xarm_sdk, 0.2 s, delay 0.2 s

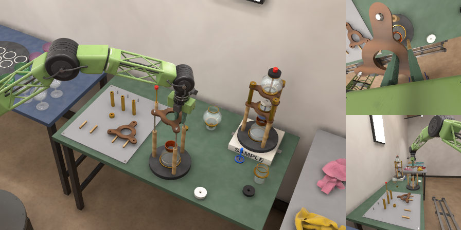R 1038 -259 305, 0 1 -100, 67 -75 -1, 22. Base. Camera 559 -1426 1556, 26 67 -69, 95 -32 4
arm.set_servo_cartesian([1037.6, -259.1, 305.5, -179.6, -0.2, 41.8])
arm.set_gripper_position(181)
base.move(0.0, 0.0, 0.0)

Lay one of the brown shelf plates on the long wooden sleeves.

arm.set_servo_cartesian([1037.4, -259.0, 268.6, -179.6, -0.2, 41.8])
arm.set_gripper_position(103)
base.move(0.1, -0.1, 0.0)
